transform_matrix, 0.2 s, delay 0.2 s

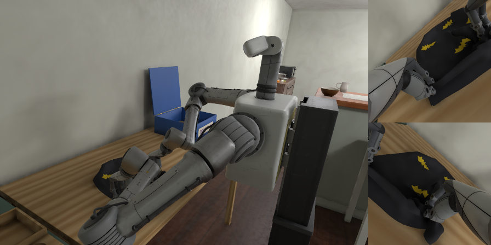R 514 -27 802, -9 0 -100, 99 7 -9, 0, tips 16 38 135, 25 52 135, 8 55 137, -11 51 132. L 514 189 802, -8 0 -100, -98 18 8, 0, tips 17 -39 135, 26 -52 135, 5 -54 136, -11 -51 132. Base. Camera -94 855 1426, 44 -84 -31, -87 -49 7
right matrix: -0.068 0.994 -0.090 0.514 0.998 0.068 -0.001 -0.027 0.005 -0.090 -0.996 0.802; gripper: 0.000; thumb: 0.016 0.038 0.135; index: 0.025 0.052 0.135; middle: 0.008 0.055 0.137; ring: -0.011 0.051 0.132
left matrix: -0.178 -0.980 -0.084 0.514 -0.984 0.179 0.001 0.189 0.014 0.083 -0.996 0.802; gripper: 0.000; thumb: 0.017 -0.039 0.135; index: 0.026 -0.052 0.135; middle: 0.005 -0.054 0.136; ring: -0.011 -0.051 0.132
base: 0.000 0.000 0.000

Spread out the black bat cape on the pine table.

right matrix: -0.068 0.990 -0.123 0.503 0.998 0.068 -0.002 -0.027 0.006 -0.123 -0.992 0.803; thumb: 0.023 0.085 0.110; index: 0.018 0.029 0.122; middle: 0.005 0.038 0.127
left matrix: -0.177 -0.976 -0.128 0.504 -0.984 0.179 -0.003 0.189 0.026 0.125 -0.992 0.804; thumb: 0.023 -0.084 0.111; index: 0.018 -0.029 0.122; middle: 0.005 -0.038 0.127
